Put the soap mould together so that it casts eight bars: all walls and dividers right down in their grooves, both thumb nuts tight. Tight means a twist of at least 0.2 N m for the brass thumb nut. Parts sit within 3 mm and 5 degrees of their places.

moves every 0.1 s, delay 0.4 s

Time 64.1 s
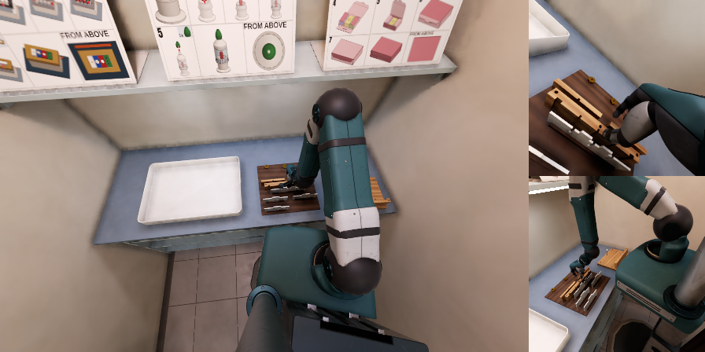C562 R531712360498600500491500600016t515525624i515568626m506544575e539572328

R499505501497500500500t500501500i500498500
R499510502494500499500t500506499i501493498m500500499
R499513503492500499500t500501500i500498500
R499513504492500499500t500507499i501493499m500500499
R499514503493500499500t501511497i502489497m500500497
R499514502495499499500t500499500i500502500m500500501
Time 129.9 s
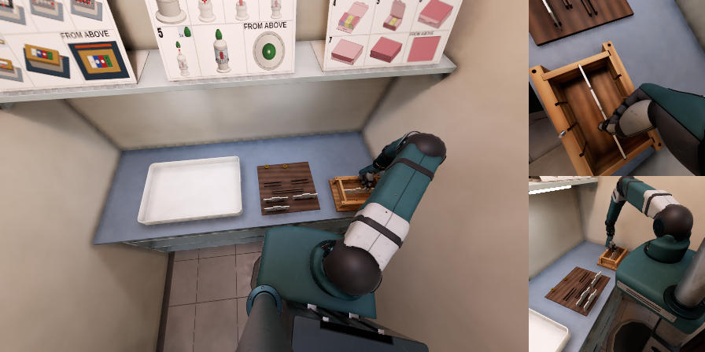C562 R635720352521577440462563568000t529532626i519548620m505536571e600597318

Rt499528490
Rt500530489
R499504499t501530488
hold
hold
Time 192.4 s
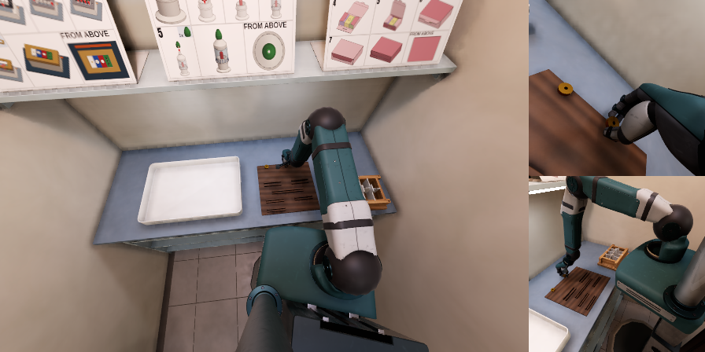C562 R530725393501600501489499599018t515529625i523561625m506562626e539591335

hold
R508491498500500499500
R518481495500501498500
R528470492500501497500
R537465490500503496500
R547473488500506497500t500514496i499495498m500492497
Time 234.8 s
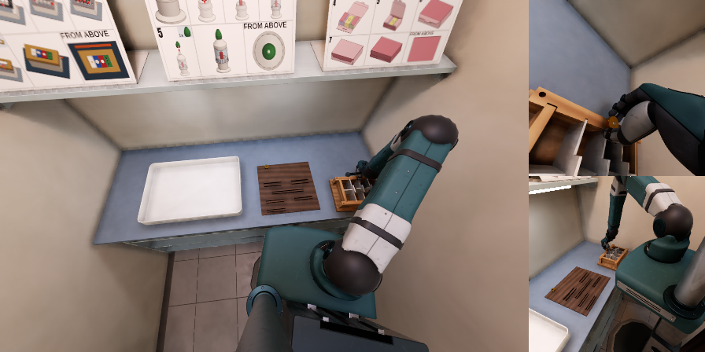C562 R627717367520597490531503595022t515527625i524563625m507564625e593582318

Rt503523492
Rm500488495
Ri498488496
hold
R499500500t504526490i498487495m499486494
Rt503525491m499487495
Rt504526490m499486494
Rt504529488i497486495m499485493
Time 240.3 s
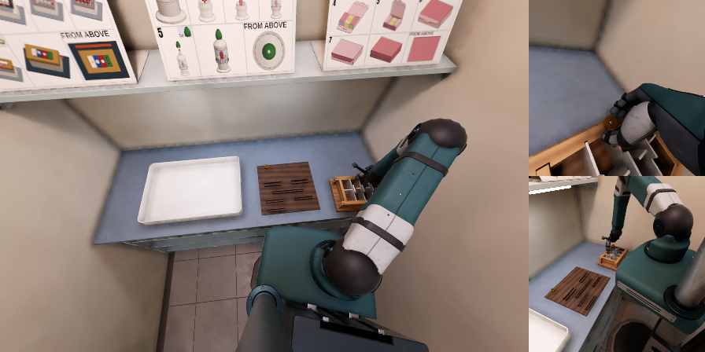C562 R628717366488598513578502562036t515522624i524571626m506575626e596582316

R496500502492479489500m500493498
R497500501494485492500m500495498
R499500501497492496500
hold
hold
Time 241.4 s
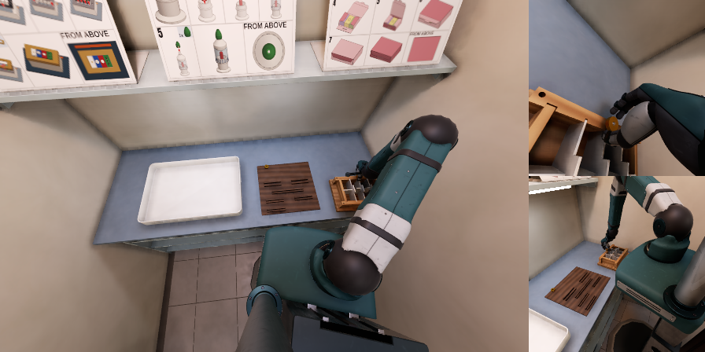C562 R627717367520597490531503595034t515522624i524571626m506572625e593582318

Rt500504500i500496500m500495500
Rt499499500i500495500m500501500
Rt500506499i499497499m500497499
R500501499t501519494i498492497m499491496
Rt503529490i498488495m499486494
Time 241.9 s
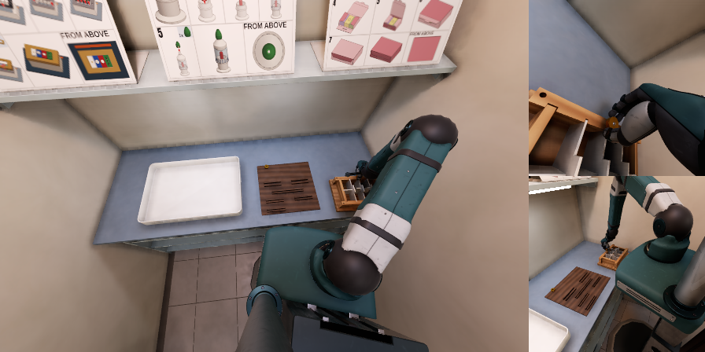C562 R627717367520597490531503595021t516527624i524563625m506564625e592582318

Rt502522492i498490496m499489495
Rt502524491i498489495m500487494
hold
Ri498488496
Rt502525491i498488496
Rt502525490
Rt502526490i498487495m499486494
Rt502527489
Rm498486493
Rt503528489m498485493
Ri498486495
Rt503529487i497486494
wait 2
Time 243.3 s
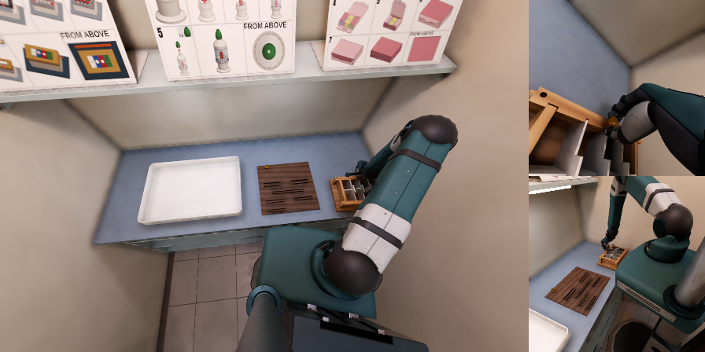C562 R627717367520597490531503595015t516531624i524560625m507563625e593582318

R502500500501504502500
R503499499503508505500
R503499499505512507500
R503499498506515508500
R504499498506515508500
R504500498506515508500t505529488m500483492
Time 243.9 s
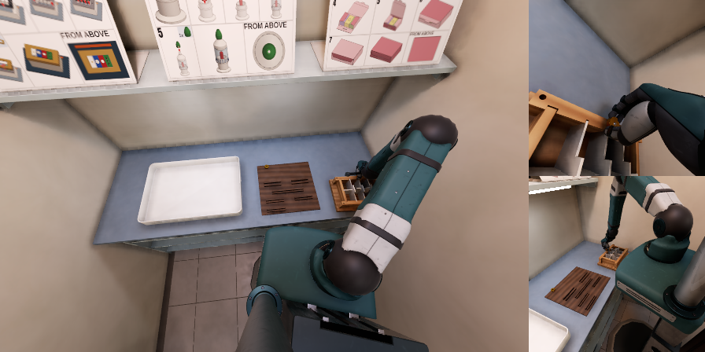C562 R627717367518598491534503594015t515531623i523559625m505563625e593582318

R504500498506516509500
R504500497507516509500
R504500497507516509500
R504500497506516509500t509529488
R504500496506516509500
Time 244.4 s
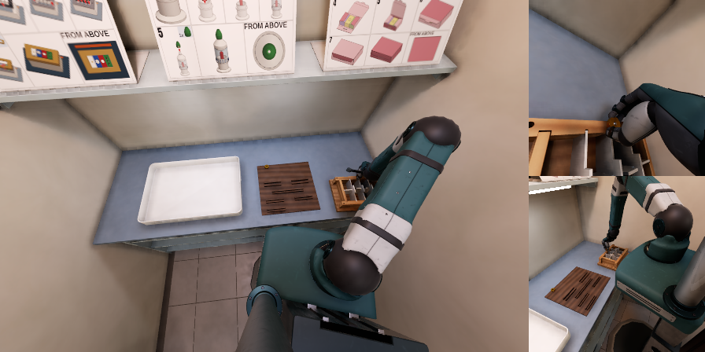C562 R627717367502600499557500582015t512531623i523559624m506564625e594582317

R504500496507516509500
R504500496507516509500t512529488
R504501496506515509500
R503501495505513507500t515529488
R503501495504511506500
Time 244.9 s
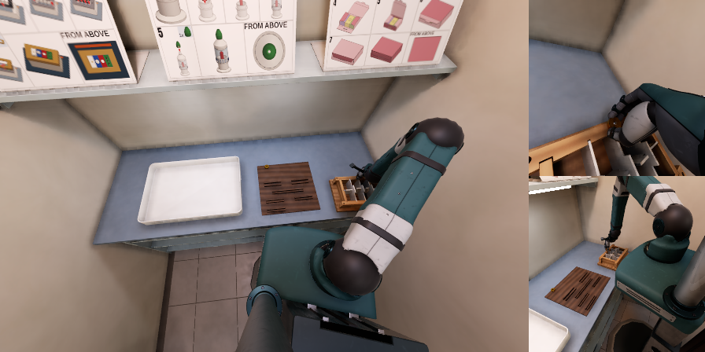C562 R627717367488599512577502563015t509531623i524558624m506564625e596582316

Rt518529488
R501501497501503502500
hold
R500501498t517530487i497484494
Rt513523493i498488496m499488496
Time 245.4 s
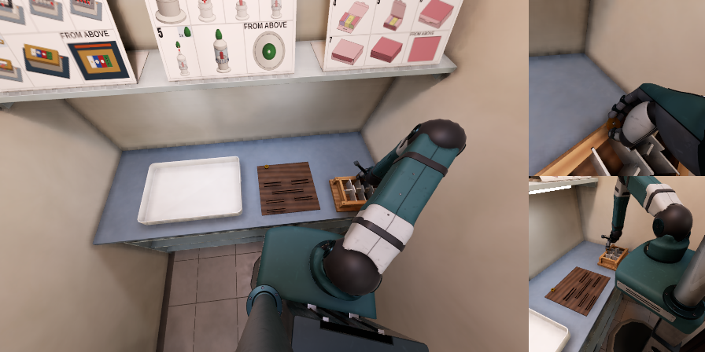C562 R628717367481595524588506547015t507531623i523559625m507563624e597583315

Rt505508499i499496499m500496499
Rt500499500i500501500m500501500
R500502499t500497500i500503500m500503500
Rt501495499i500505499m500505500
Rt504491500i500510499m500510501
R500501499t506493501i500509500m499512502
Rt505497501i500505500m499512502
Ri500501501m499511503
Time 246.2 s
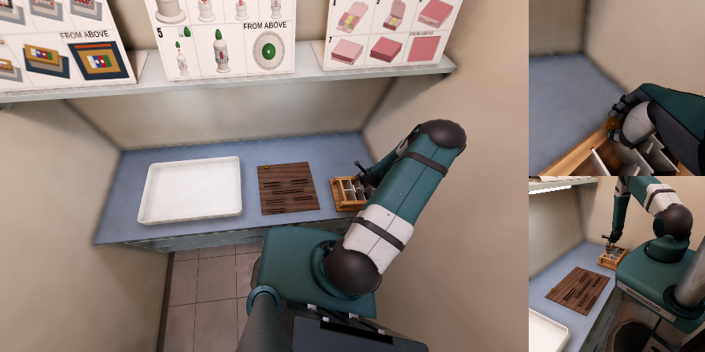C562 R628717367480595526589506545019t508529623i524562625m507564624e597583316

Rt502501501m500510503
Rm500509503
Rm500509503
Rm500509503
R500500501t500499500i500502500m500511503
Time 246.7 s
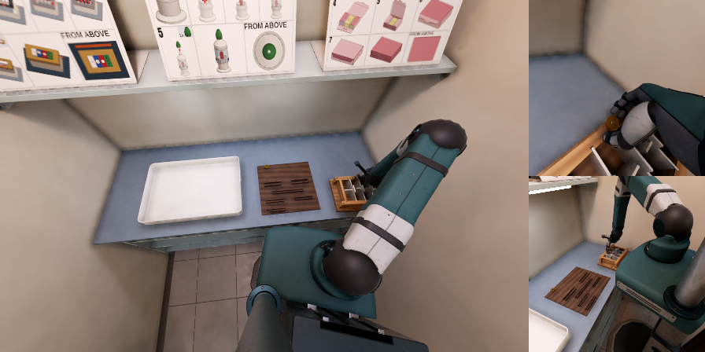C562 R628717366480595526589507544035t514522624i524571625m506572623e597583316

R500489501
R497477502499499500500m500509502
R480473505499494499500m500496500
R461477509498488498500m500491499
R446487513497483496500m500491499
R438496515497480496500m500495499
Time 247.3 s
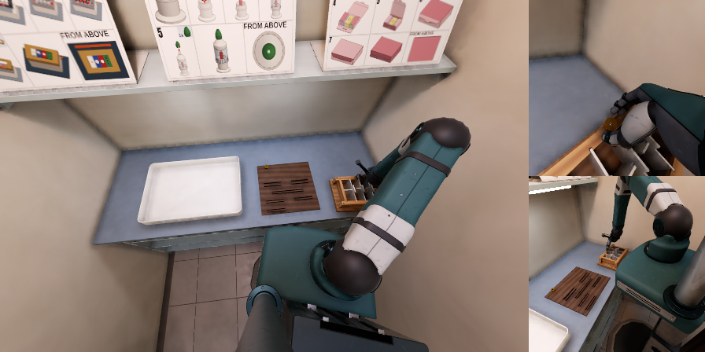C562 R628713366480595526589507544041t515521625i524573626m506582627e596581315

R434500516497479496500m500498499
R434500516498479496500
R433500516498479496500
R432500516499479496500
R432500516499479496500
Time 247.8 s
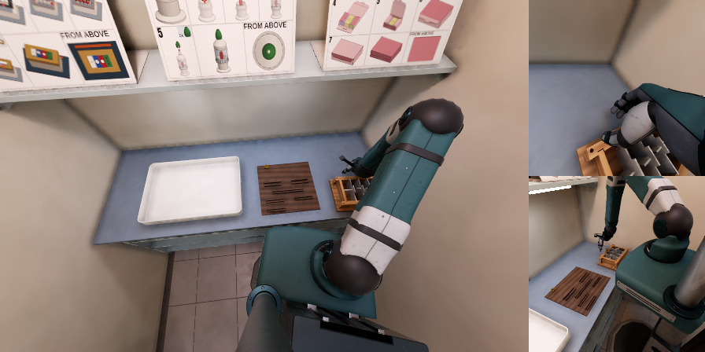C562 R607706370480597517577504564038t515521625i524573626m506574626e584571317

R432500515499479496500
R431500515499479496500
R431500515499479496500
R431500515500479496500
R431500515500479496500
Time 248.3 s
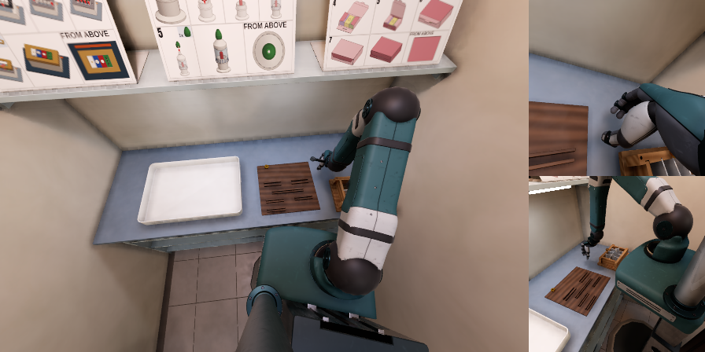C562 R570706379484599506543501590037t515521625i524573626m506573625e565569324

R431500514500479496500
R430500514501479495500
R430500514501479495500
R434504513501480495500
R449521509501485496500
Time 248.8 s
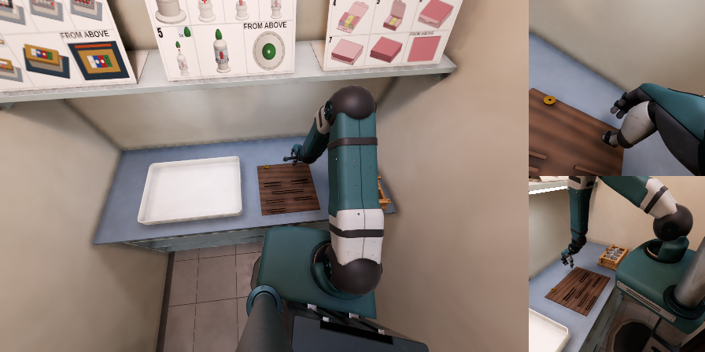C562 R535706386492600500506501600037t515521625i524573626m506573625e545570327

R466538506501491498500
R483540503501496500500
R494532501
R498517499
R499506499
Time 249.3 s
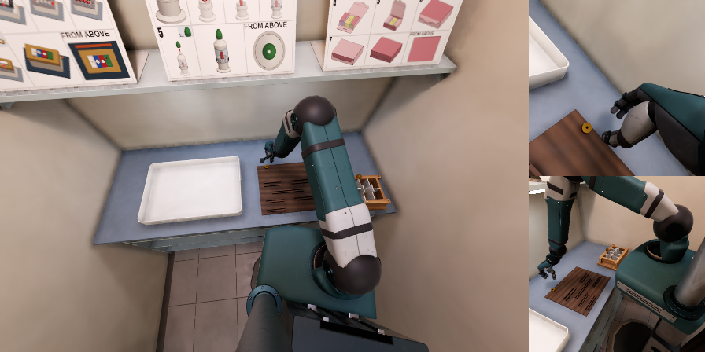C562 R505712393501600500472501596037t515521625i524573626m506573625e527577328

R500501500
hold
hold
hold
hold
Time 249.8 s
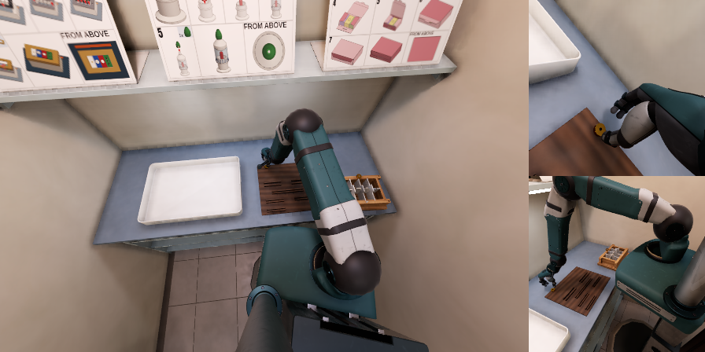C562 R502723393501600500471500596037t515521625i524573626m506573625e524589332

hold
hold
R501499499
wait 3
R500510500
R501520500
R501522500
R501520500
R500517500
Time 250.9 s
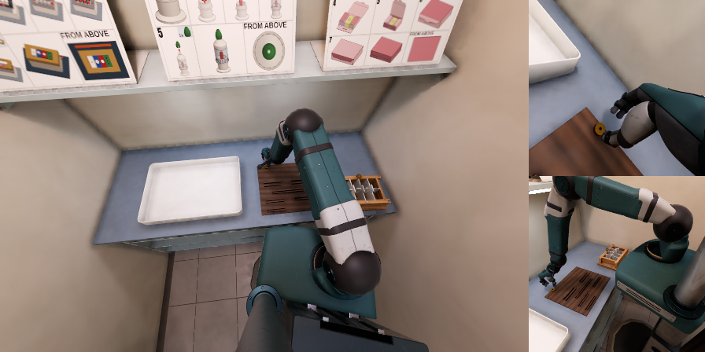C562 R502723393501600501471500596037t515521625i524573626m506573625e524589332

R500513500
R500507500
hold
hold
Rt500506500i500494500m500495500
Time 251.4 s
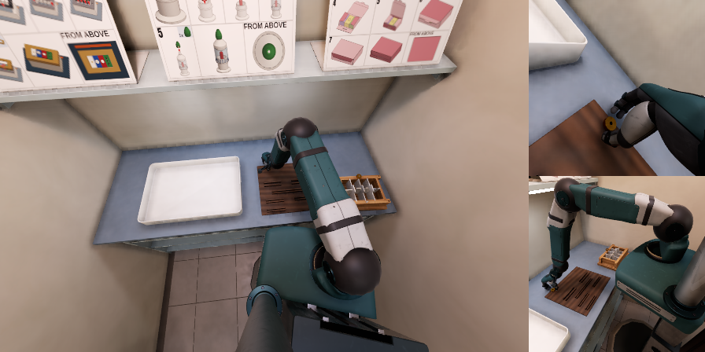C562 R502733393501600500471500596037t515521625i524573626m506573625e523599334

hold
Ri500494500m500495500
Rt500505500i500494500m500495500
Rt500505500i500494500m500495500
Rt500505500i500494500m500495500
Rt500500499i500499500m500495500
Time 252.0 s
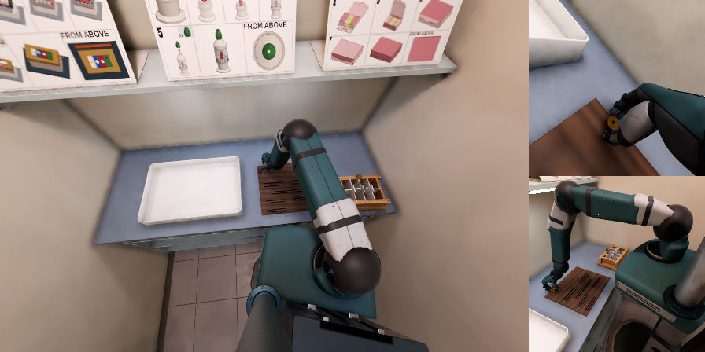C562 R502735393501600500471500596029t515525625i524569626m506570625e523600334

Rm500495500
Rt501508498i499495498m500498499
Rt501514497i499492498m500498498
Rt501511498i499494499
Rt501511497m500497498
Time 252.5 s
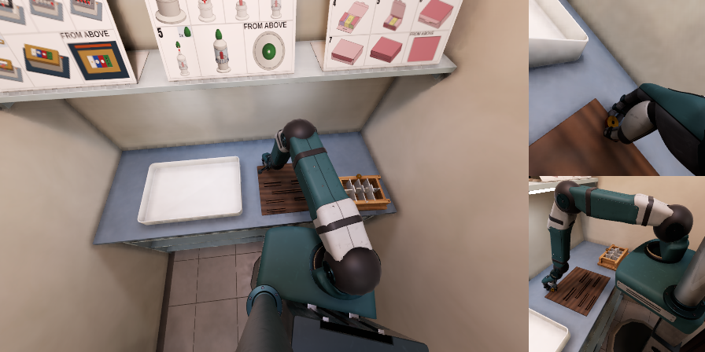C562 R502735393501600501471500596020t515529625i524564626m506563626e523600334

Rt502512497i499492498m500496498
Rm500495498
hold
hold
hold
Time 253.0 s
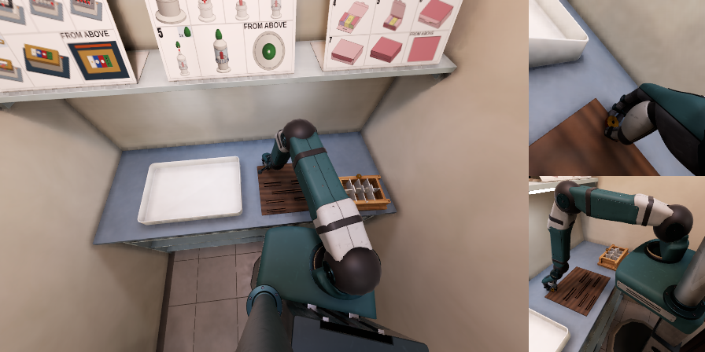C562 R502735393501600500471500596018t514530624i524563626m506563625e523600334

hold
R500494500
R500487500
R500478500
R500471500
R501471500
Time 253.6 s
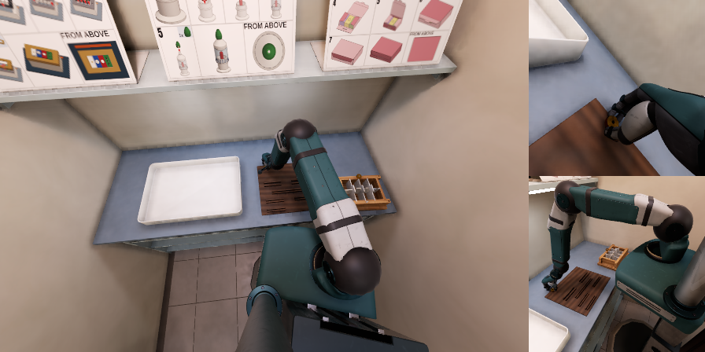C562 R502735393501600500471500596018t514530624i525563626m507563625e523600334

R501477500
R500487500i498492497
hold
Rt503512497m500496499
hold
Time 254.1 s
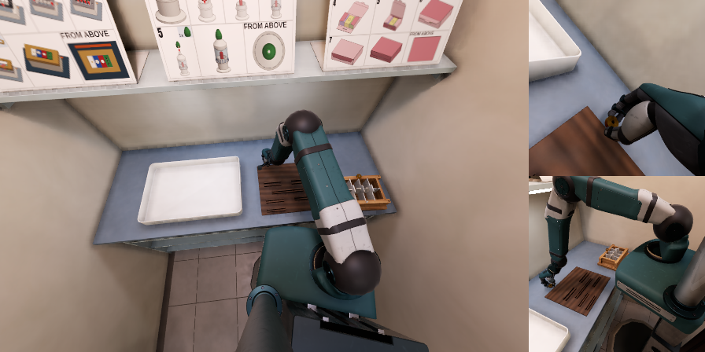C562 R502723393501600501471499596018t515530624i525563626m507563625e524590332

hold
R510491495500500499500
R522481489501500498500
R534471483501501497500
R543467478500502496500t501513496
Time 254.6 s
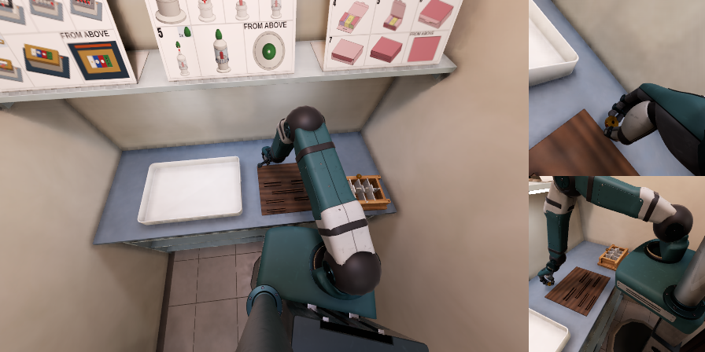C562 R502720393501600501471500596018t515530624i524563626m507563625e524587331

R550472475500506497500t502515496i498491497m499495498
R556482473500510499500t502517495i498490497
R560492472499514501500i498489497m499494497
R562497472499516502500
R563500471499517502500m500494498
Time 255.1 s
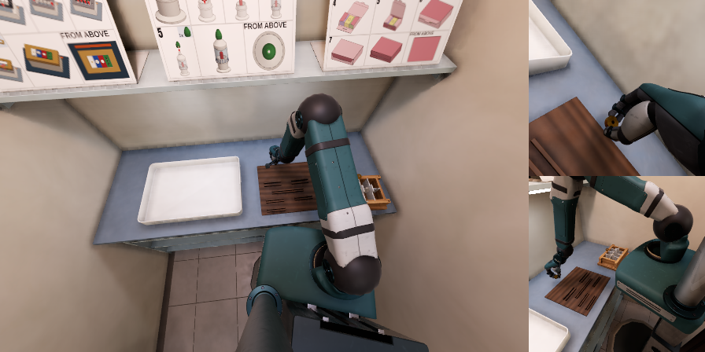C562 R515709386505600502472500596018t515530624i524563626m507562625e531574328

R563500471500518501500
R563501470500518501500
R564501470500518500500
R564500470499518500500
R564500470499518500500
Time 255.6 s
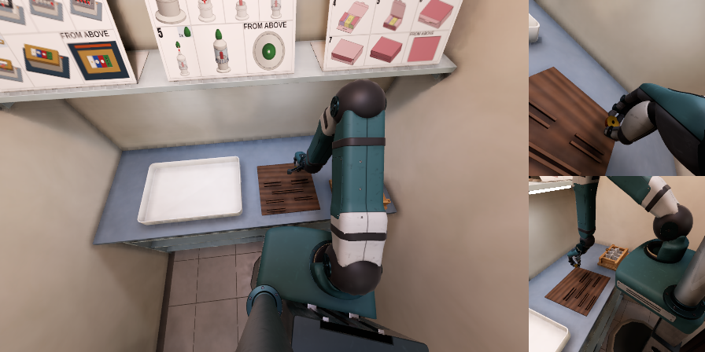C562 R546704371504600500497500600017t515530624i524563626m506562625e548565324

R564500470500518500500
R564500469500518499500
R564500469500518499500
R564501469500519500500
R564501469500519500500
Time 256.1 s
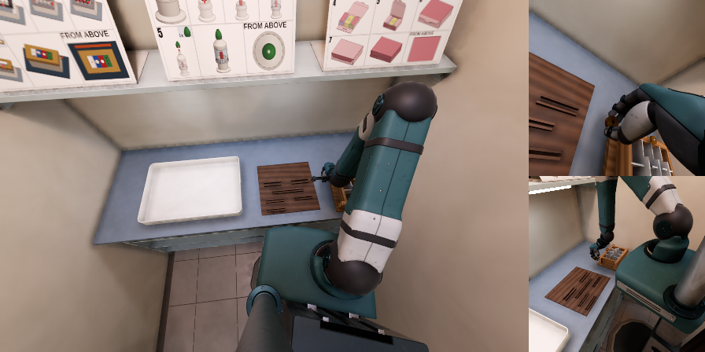C562 R577704355502600499530500596017t515530624i524563626m506562625e569563319

R563501469500518500500
R558504471500516500500
R549509475500513500500
R530516483500508499500
R513520492
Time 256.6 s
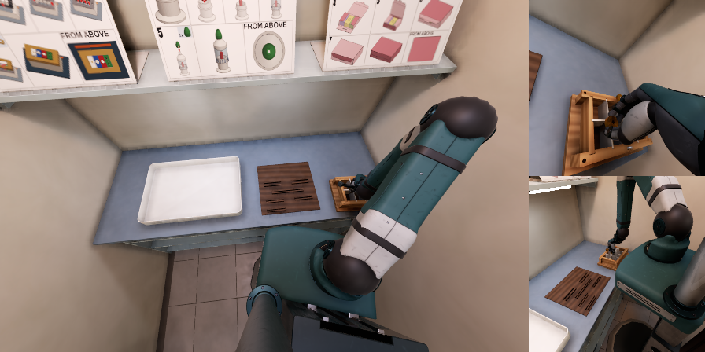C562 R609704340501600499560500580017t515530624i524563626m506562625e589563308

R504514497t501514496i499490497m500496498
Rt501512497i499491497m500497499
R501500499
hold
hold
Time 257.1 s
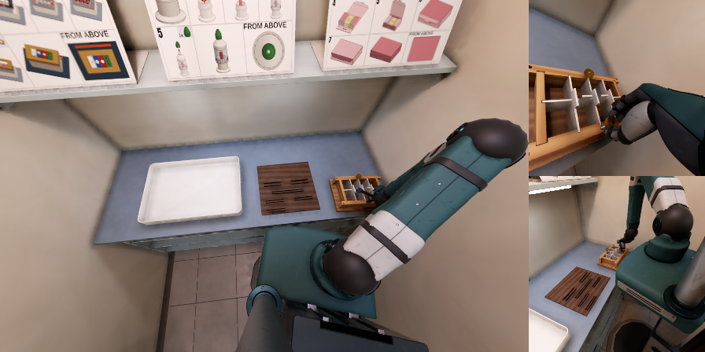C562 R629710330501600499574500567017t515530624i524563626m506562625e602570302

hold
R500500500
R500501500
R500503501501501501500
R500503502501502501500
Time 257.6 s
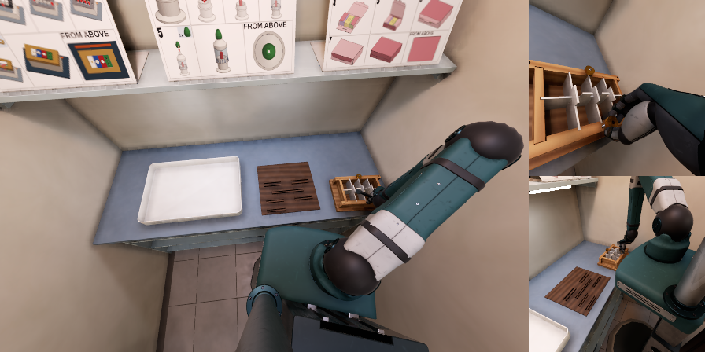C562 R629711330501600499574499567018t514530624i524562626m506563625e603571302

R500503501501501500500
R500502500
R501501500
R501501500
R499501500
R498501499
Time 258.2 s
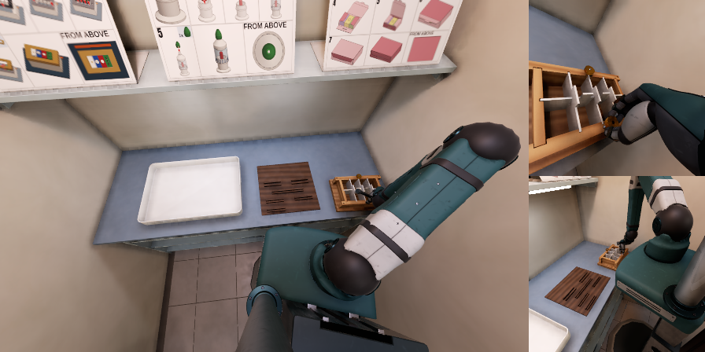C562 R629713330501600500575499566018t514530624i524562626m506563625e603572303

hold
hold
R500501500
R500502500
R500502500
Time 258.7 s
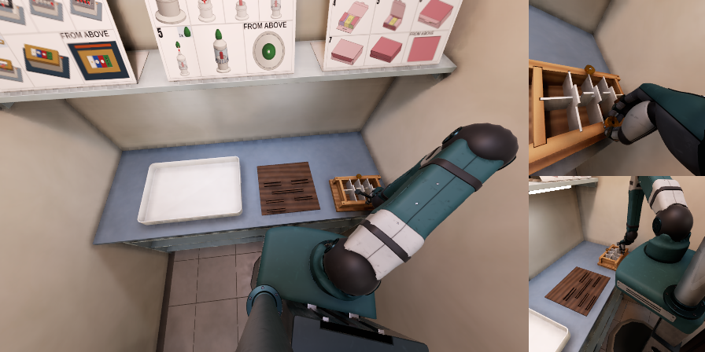C562 R629713331501600501575499566018t514530624i524562626m506563625e603573303

R500502500t503512497m500496498
hold
hold
hold
R500503500
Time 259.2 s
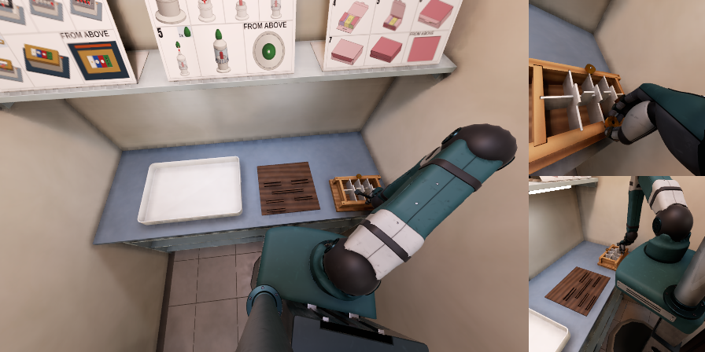C562 R629714330501600501575499566017t514530624i524562626m506563625e604574303

R500506500
R500505500
hold
Rt503513497
Ri498490497m500495498
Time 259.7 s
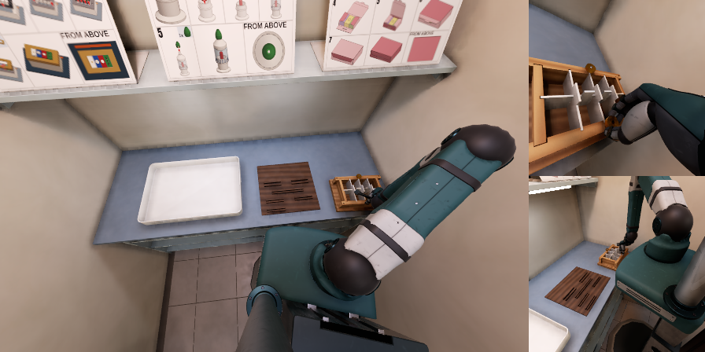C562 R629715330501600501575499566017t514530625i524563626m506562625e604575304

Rt503511498i499492498m500496499
Rt501504499i500497499m500499499
Rt500499500i500501500m500501500
R499500501t500497500i500503500m500503500
Rt500495500i499505500m500505500
R500500500t501483499i499517499m500517500
Rt501474499i499526499m500524500
Rt501470500i500530500m500528501
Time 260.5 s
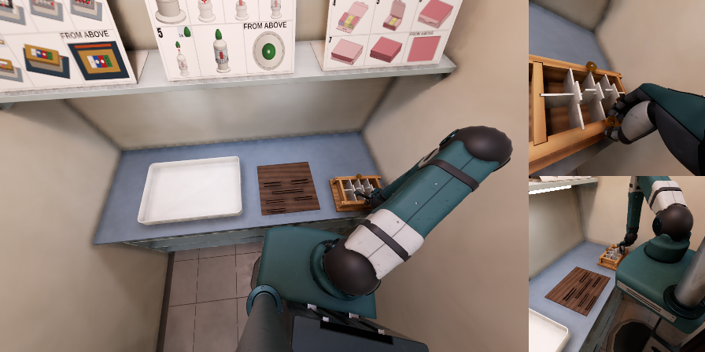C562 R629716330501600501575499566019t514529625i525564626m506564625e604576304

Rm500522500
Rt500489499i500510499
Rm500505499
hold
Ri500501500
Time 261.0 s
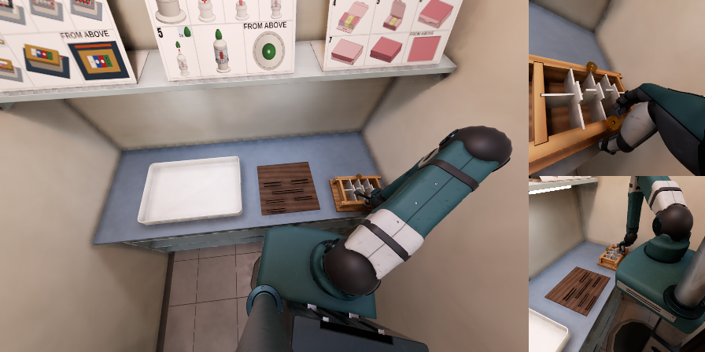C562 R629716330501600501575499566072t515503625i524591626m506589626e604576304

hold
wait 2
R499489499499499500500
R499479497496496500500
R497479492487486500500
R495483487479476501500
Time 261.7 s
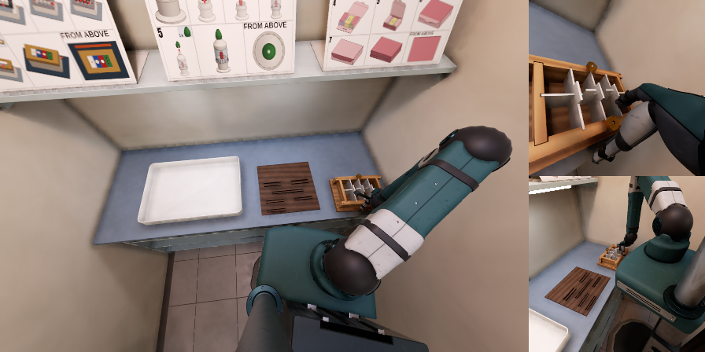C562 R629716330501600501575499566094t515492624i524601625m506601625e604576304

R495485485475469502500
R497485485475466503500
R499486487476463504500
R501489490479461504500
R506494496483459502500
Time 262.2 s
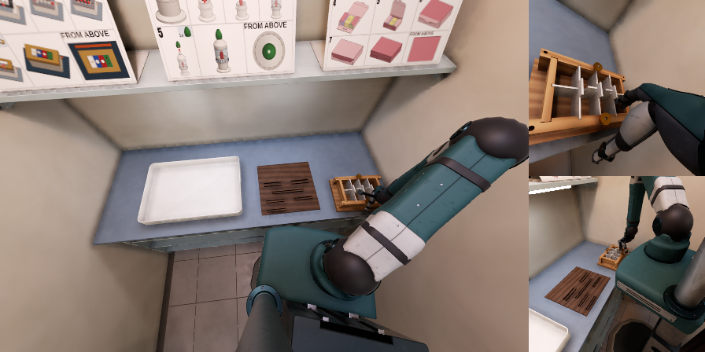C562 R628708327503599483561512579094t515492624i524601625m506601625e600566300

R510499501487458500500
R512502504489458499500
R512503506491458498500
R511503508492457498500
R509503509492458499500
